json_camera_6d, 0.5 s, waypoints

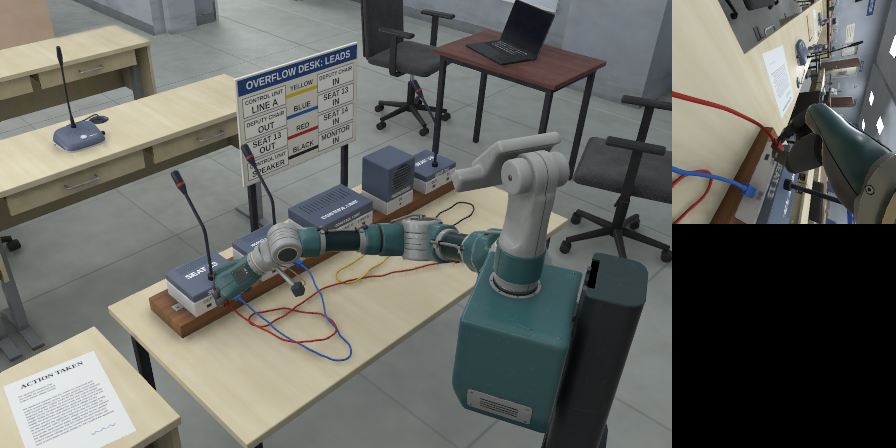R -262 177 1573, -42 42 81, -72 38 -57, 3, tips 18 34 124, 18 58 125, 6 45 63, -10 43 56, -22 42 51. Base. Camera 1128, 0 -84 -55
{"arm": {"position": [-0.262, 0.177, 1.573], "rotation": [0.547, 0.824, -0.145, -0.725, 0.380, -0.575], "gripper": 0.003, "thumb": [0.018, 0.034, 0.124], "index": [0.018, 0.058, 0.125], "middle": [0.006, 0.045, 0.063], "ring": [-0.010, 0.043, 0.056], "little": [-0.022, 0.042, 0.051]}, "base": [0.000, 0.000, 0.000]}

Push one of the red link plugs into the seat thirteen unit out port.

{"arm": {"position": [-0.264, 0.178, 1.578], "rotation": [0.547, 0.825, -0.141, -0.723, 0.381, -0.576], "gripper": 0.000, "thumb": [0.021, 0.058, 0.114], "index": [0.020, 0.035, 0.115], "middle": [0.006, 0.045, 0.063], "ring": [-0.010, 0.043, 0.056], "little": [-0.021, 0.042, 0.051]}, "base": [0.000, 0.000, 0.000]}
